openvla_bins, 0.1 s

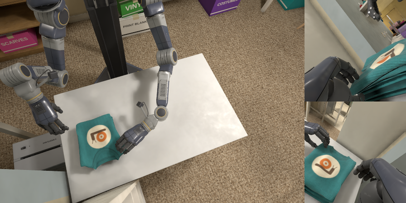R -375 77 747, 10 38 92, 42 82 -39, 70, tips 15 5 124, 21 89 125, 4 89 125, -13 90 122, -27 88 110. L -144 204 843, -57 68 46, 51 -15 85, 32, tips 15 -24 125, 21 -70 125, 4 -70 125, -12 -71 122, -28 -73 109. Base. Camera 922, 4 -38 -92

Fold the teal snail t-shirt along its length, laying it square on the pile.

128 128 128 128 128 128 186 128 128 128 128 128 128 128 128 128 128 128 128 128 128 128 128 129 128 128 128 128 85 128 128 128 128 128 128 128 128 128 128 128 128 128 128 128 128 128 128
